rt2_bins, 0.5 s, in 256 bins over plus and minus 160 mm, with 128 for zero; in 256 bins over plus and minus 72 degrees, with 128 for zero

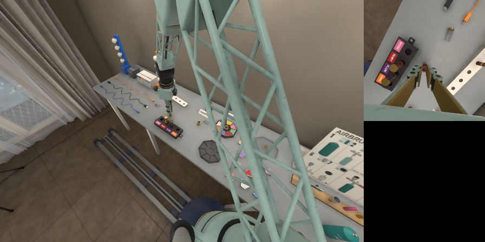R 553 604 67, 0 0 -100, 97 25 0, 13. Base. Camera 45 243 767, 53 27 -81, 45 -89 0

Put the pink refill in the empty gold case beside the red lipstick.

0 129 128 130 128 128 128 255 128 128 128
